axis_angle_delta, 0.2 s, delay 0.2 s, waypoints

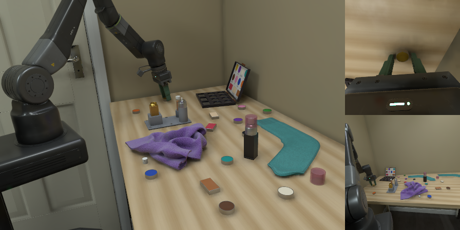R 626 86 18, 17 -3 -99, 20 98 0, 42. Base. Camera -64 -1005 391, 52 79 -34, 82 -57 -8

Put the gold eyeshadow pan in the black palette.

position: 0.0 0.0 0.2; gripper: 2.8
base: 0.0 0.1 0.0
